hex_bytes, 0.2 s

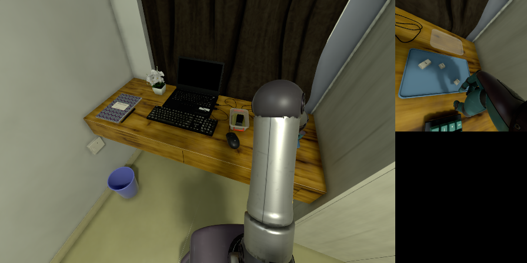R 444 639 529, -7 100 -5, 78 9 62, 12, tips 15 28 125, 15 66 126, 6 44 74, -10 40 66, -21 39 59. Base. Camera 694, 0 74 68, 100 0 0

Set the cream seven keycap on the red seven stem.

85999984278081D9CAE05800800800800800800800800800800800800800800800800800800
